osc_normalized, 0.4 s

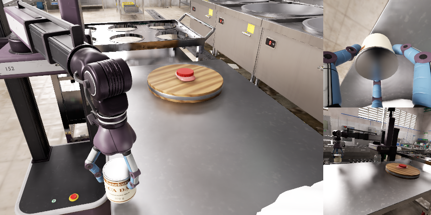R 700 302 101, 0 0 -100, -4 100 0, 67, tips 0 -42 146, 35 20 146, -37 22 146. Camera 1130 309 529, -84 19 -51, 22 98 0

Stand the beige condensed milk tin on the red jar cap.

[-0.001, 0.002, 0.250, 0.000, 0.000, 0.000, 0.26, 0.000, 0.000, 0.000, 0.000, 0.000, 0.000, 0.000, 0.000, 0.000]
